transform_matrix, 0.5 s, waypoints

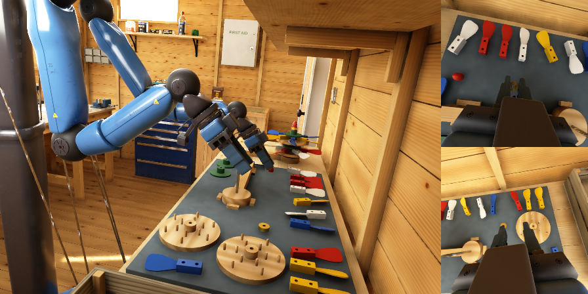R 506 -371 215, 64 -23 -73, -34 -94 0, 36. L 699 -33 96, 56 -26 -79, -42 -91 0, 19. Base. Camera 321 -977 432, 19 94 -27, 98 -18 8
right matrix: 0.689 -0.339 0.641 0.506 -0.245 -0.941 -0.234 -0.371 0.682 0.005 -0.731 0.215; gripper: 0.036
left matrix: 0.717 -0.418 0.559 0.699 -0.329 -0.909 -0.257 -0.033 0.615 0.000 -0.788 0.096; gripper: 0.019
base: 0.000 0.000 0.000

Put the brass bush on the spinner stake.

right matrix: 0.689 -0.339 0.641 0.505 -0.245 -0.941 -0.234 -0.371 0.682 0.005 -0.731 0.215
left matrix: 0.639 -0.582 0.503 0.585 -0.455 -0.813 -0.363 -0.134 0.621 0.003 -0.784 0.227; gripper: 0.000
